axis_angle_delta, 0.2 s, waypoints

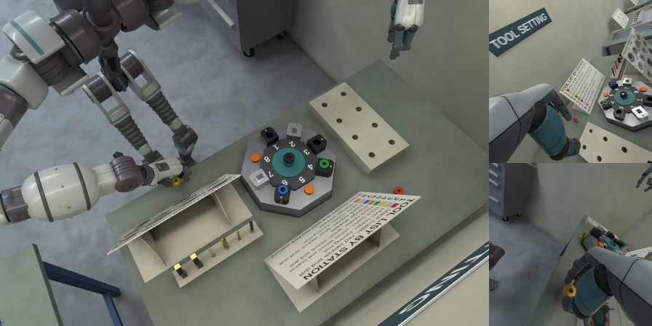R 439 -138 55, 0 0 -100, 25 97 0, 24, tips 22 35 153, 34 80 154, 9 80 155. L 773 507 432, 0 -1 -100, -65 76 -1, 25, tips 21 -26 153, 22 -90 155, 9 -54 92. Base. Camera 1031 -276 1164, -37 28 -89, 71 70 -7

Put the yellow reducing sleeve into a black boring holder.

right position: 0.9 1.5 2.5; rotation: 0.00 -0.01 -1.00 2.3; gripper: 1.0; thumb: 0.0 0.7 -0.2; index: -0.1 -0.3 -0.1; middle: 0.0 -0.4 -0.2
left position: 0.0 0.0 0.0; gripper: 2.5; thumb: 0.0 0.0 0.0; index: 0.0 0.0 0.0; middle: 0.0 0.0 0.0
base: 0.0 0.0 0.0
